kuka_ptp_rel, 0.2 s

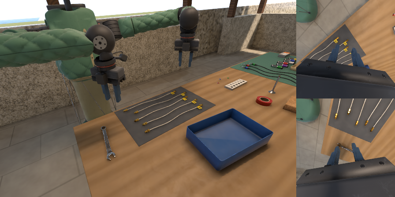R joints 95 26 -90 101 -85 91 -54, 745 26 943, 0 0 -100, 77 63 0, 38. L joints 114 71 -109 114 98 -91 -4, 670 441 968, 0 0 -100, 72 69 0, 38. Torso joints 544. Camera 1228 -63 1232, -75 37 -54, 47 88 -5

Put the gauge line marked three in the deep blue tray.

R: PTP_REL {A1 -0.74, A2 -0.65, A3 -0.32, A4 2.13, A5 -0.56, A6 -1.04, A7 10.36}
R: GRIP(30.0)
L: PTP_REL {A1 -1.73, A2 -0.38, A3 0.08, A4 1.19, A5 -0.98, A6 1.48, A7 -6.09}
L: GRIP(30.0)
